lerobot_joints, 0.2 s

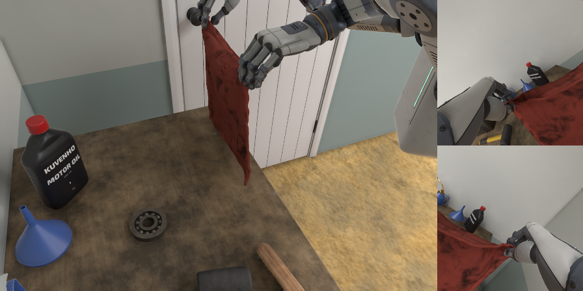R joints 69 33 -40 94 -124 62 -168, 593 -69 305, 43 27 -86, 72 46 51, 0, tips 16 44 125, 22 59 126, 3 55 126, -13 48 122, -28 50 109. L joints 145 25 -122 128 74 -97 125, 436 152 301, 37 27 -89, -72 -53 -46, 3, tips 15 -47 122, 21 -65 125, 4 -65 124, -13 -63 121, -28 -64 109. Torso joints 614. Camera 346 736 661, 20 -71 -67, -96 -27 0
{"right_j1.pos": 68.9, "right_j2.pos": 33.0, "right_j3.pos": -39.5, "right_j4.pos": 93.9, "right_j5.pos": -123.6, "right_j6.pos": 61.5, "right_j7.pos": -167.9, "right_grip.pos": 0, "right_thumb_x.pos": 15.8, "right_thumb_y.pos": 44.0, "right_thumb_z.pos": 125.2, "right_index_x.pos": 21.9, "right_index_y.pos": 58.8, "right_index_z.pos": 126.1, "right_middle_x.pos": 2.9, "right_middle_y.pos": 54.9, "right_middle_z.pos": 126.0, "right_ring_x.pos": -12.5, "right_ring_y.pos": 47.7, "right_ring_z.pos": 121.9, "right_little_x.pos": -27.7, "right_little_y.pos": 50.2, "right_little_z.pos": 109.1, "left_j1.pos": 144.6, "left_j2.pos": 25.4, "left_j3.pos": -122.1, "left_j4.pos": 127.5, "left_j5.pos": 74.1, "left_j6.pos": -97.0, "left_j7.pos": 125.1, "left_grip.pos": 3, "left_thumb_x.pos": 15.1, "left_thumb_y.pos": -46.9, "left_thumb_z.pos": 121.9, "left_index_x.pos": 20.6, "left_index_y.pos": -65.2, "left_index_z.pos": 124.8, "left_middle_x.pos": 4.0, "left_middle_y.pos": -65.1, "left_middle_z.pos": 124.4, "left_ring_x.pos": -12.7, "left_ring_y.pos": -62.7, "left_ring_z.pos": 121.4, "left_little_x.pos": -28.0, "left_little_y.pos": -64.3, "left_little_z.pos": 109.3, "t1.pos": 614.2}

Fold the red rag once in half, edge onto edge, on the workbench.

{"right_j1.pos": 69.3, "right_j2.pos": 31.4, "right_j3.pos": -45.4, "right_j4.pos": 89.0, "right_j5.pos": -125.0, "right_j6.pos": 54.7, "right_j7.pos": -167.6, "right_grip.pos": 0, "right_thumb_x.pos": 17.9, "right_thumb_y.pos": 72.0, "right_thumb_z.pos": 112.4, "right_index_x.pos": 20.2, "right_index_y.pos": 41.7, "right_index_z.pos": 119.2, "right_middle_x.pos": 4.2, "right_middle_y.pos": 45.7, "right_middle_z.pos": 121.6, "right_ring_x.pos": -12.5, "right_ring_y.pos": 47.6, "right_ring_z.pos": 121.9, "right_little_x.pos": -27.6, "right_little_y.pos": 50.1, "right_little_z.pos": 109.1, "left_j1.pos": 140.5, "left_j2.pos": 26.8, "left_j3.pos": -126.7, "left_j4.pos": 126.8, "left_j5.pos": 67.1, "left_j6.pos": -94.4, "left_j7.pos": 126.3, "left_grip.pos": 0, "left_thumb_x.pos": 17.7, "left_thumb_y.pos": -63.1, "left_thumb_z.pos": 113.8, "left_index_x.pos": 20.2, "left_index_y.pos": -54.6, "left_index_z.pos": 121.7, "left_middle_x.pos": 4.3, "left_middle_y.pos": -61.7, "left_middle_z.pos": 123.2, "left_ring_x.pos": -12.7, "left_ring_y.pos": -62.6, "left_ring_z.pos": 121.4, "left_little_x.pos": -27.9, "left_little_y.pos": -64.3, "left_little_z.pos": 109.3, "t1.pos": 613.8}
